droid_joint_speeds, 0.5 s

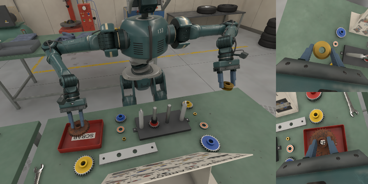R joints 109 103 -124 126 -120 52 33, 386 -425 910, 52 0 -85, 1 -100 0, 34. L joints 99 91 -96 137 68 -70 -130, 395 335 1009, 53 -1 -85, 0 -100 1, 56. Torso joints 400. Base. Camera 873 -216 1443, -77 14 -62, 21 98 -3

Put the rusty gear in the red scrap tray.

[-0.23, -0.07, 0.06, -0.05, -0.10, -0.16, 0.11, 1.00, 0.00, 0.00, 0.00, 0.00, -0.01, 0.00, 0.00, 0.58, 0.002, 0.000, 0.000, 0.000]
